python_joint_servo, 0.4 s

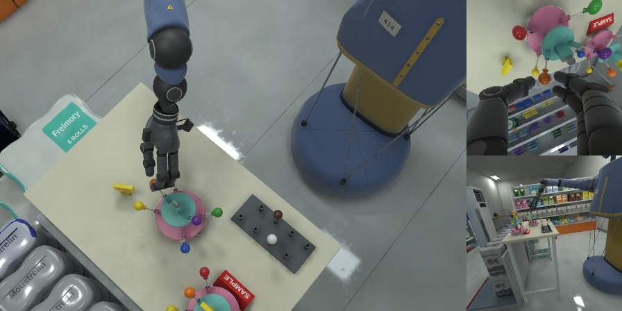R joints 119 52 -113 112 -55 -7 78, 869 -254 1061, 56 21 -80, 21 90 38, 33, tips 0 -28 177, 15 27 178, -15 27 178. Torso joints 619. Base. Camera 1018 132 2260, -26 -21 -94, -66 75 1
arm.servo_j([2.078, 0.913, -1.981, 1.957, -0.952, -0.128, 1.370])
arm.gripper.move(0.033)
arm.move_thumb(0.000, -0.028, 0.177)
arm.move_index(0.015, 0.027, 0.178)
arm.move_middle(-0.015, 0.027, 0.178)
torso.move(0.619)
base.move(0.000, 0.000, 0.000)

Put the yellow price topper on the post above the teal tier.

arm.servo_j([2.125, 0.829, -1.984, 1.802, -1.135, 0.062, 1.511])
arm.move_thumb(0.000, -0.028, 0.176)
arm.move_index(0.015, 0.028, 0.178)
arm.move_middle(-0.015, 0.028, 0.178)
